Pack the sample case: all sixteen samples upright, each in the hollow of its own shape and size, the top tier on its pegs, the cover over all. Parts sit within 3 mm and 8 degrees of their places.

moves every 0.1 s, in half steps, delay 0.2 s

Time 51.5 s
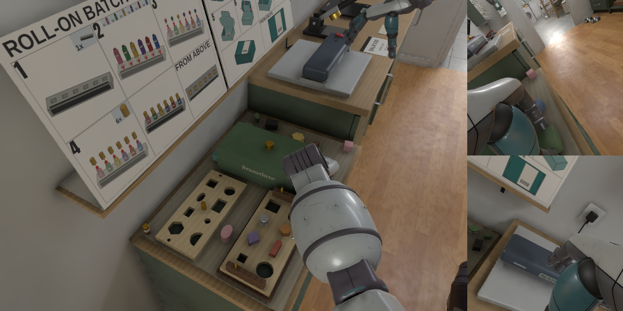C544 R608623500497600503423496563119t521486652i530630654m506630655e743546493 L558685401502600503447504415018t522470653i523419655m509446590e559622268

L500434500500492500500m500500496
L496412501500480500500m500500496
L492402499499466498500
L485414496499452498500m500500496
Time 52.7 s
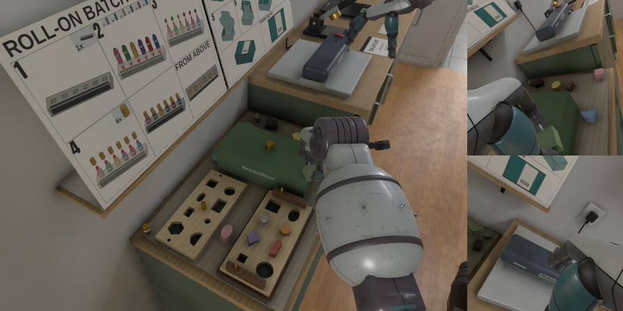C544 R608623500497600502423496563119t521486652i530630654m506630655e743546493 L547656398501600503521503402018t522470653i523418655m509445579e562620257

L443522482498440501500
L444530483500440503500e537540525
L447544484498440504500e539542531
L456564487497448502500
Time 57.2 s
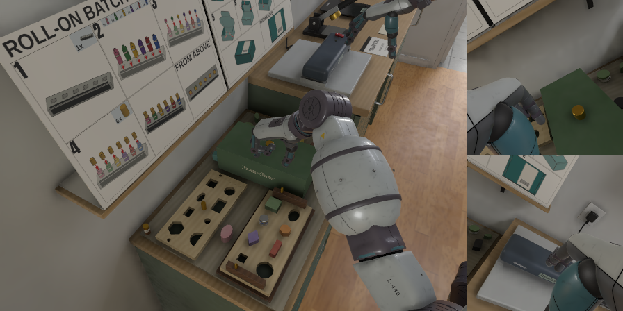C544 R608623500497600503423496563119t521486652i530630654m506630655e743546493 L523657416502600507590501457040t521484653i521401655m509445593e575639292

L481506614503492500500
L481518614500494503500e495476607
L478526614498496504500e475456596
L474538612498496504500e475452592
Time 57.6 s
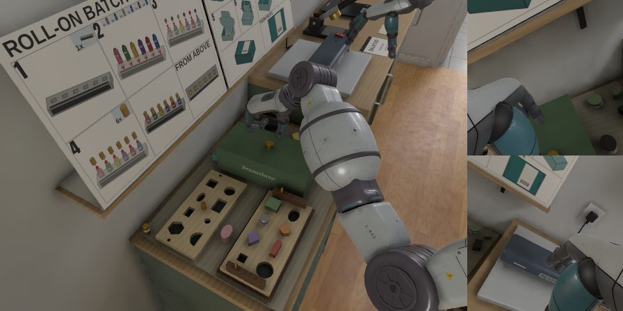C544 R608623500497600503423496563119t521486652i530630654m506630655e743546493 L520655439503600508592500462040t521484653i521401655m509445593e573636316

L471548604496498505500e491456595
L473560600496500505500e509462599
L473564593496502508500e514460596
L475568582496502508500
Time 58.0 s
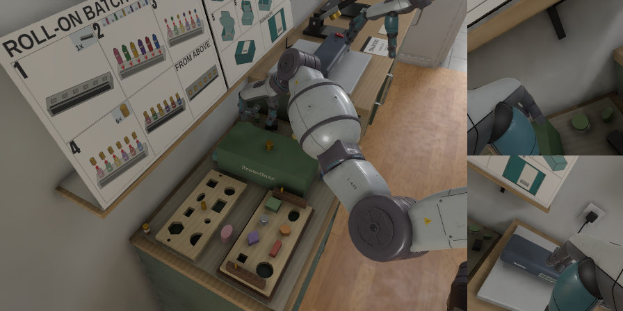C544 R608623500497600503423496563119t521486652i530630654m506630655e743546493 L515661462501600505593501465040t521484653i521401655m509445593e570627337

L482562557495502506500
L488546535
L493528515
L498514501502500503500
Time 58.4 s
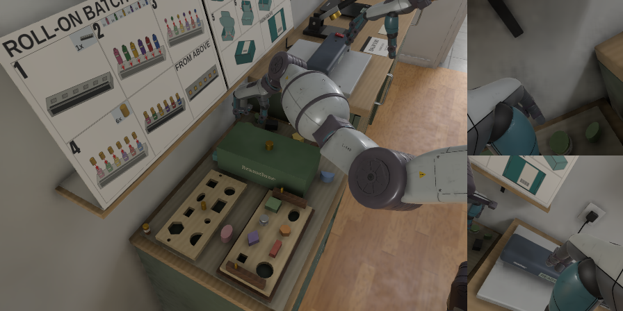C544 R608623500497600503423496563119t521486652i530630654m506630655e743546493 L510673478497600500593503463040t521484653i521401655m509445593e573618356

hold
hold
hold
hold
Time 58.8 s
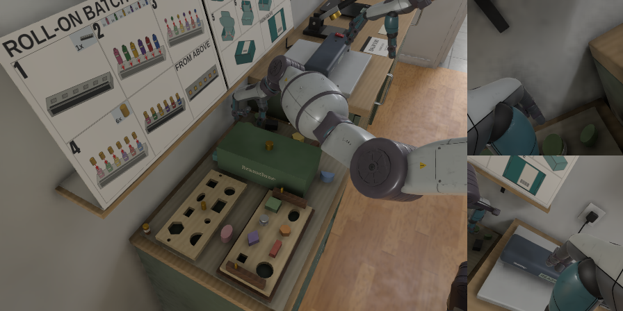C544 R607622500497600503423496563119t521486652i530630654m506630655e743546493 L509676480496600501593504463040t521484653i521401655m509445593e574617359

L498504501
hold
hold
L500500500
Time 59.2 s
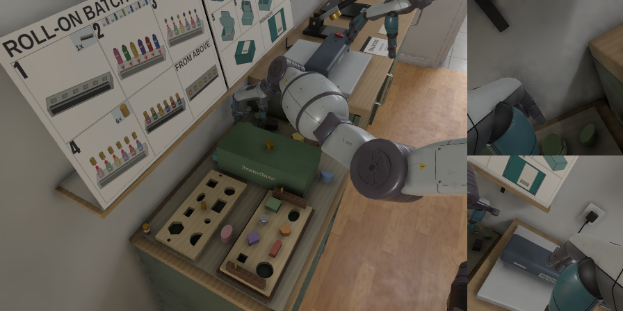C544 R608623500497600502423496563119t521486652i530630654m506630655e743546493 L509677480495600501593504463040t521484653i521401655m509445593e574617359

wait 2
L500512497t500497500i500504500
L500522497t500495500i500505500
L502528496i500505500
L500522497t500496500i501506500
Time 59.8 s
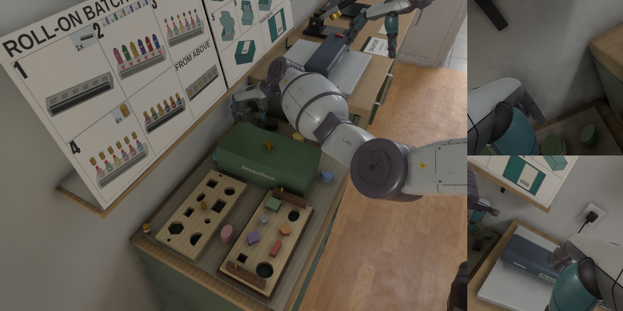C544 R608622500497600503423496563119t521486652i530630654m506630655e743546493 L509678480495600501593505463039t521483653i521402655m509445593e574617359

L500518497t500496500i501506500
L500514500t500496500i501506500
Lt500496500i500506500
Lt500496500i500505500
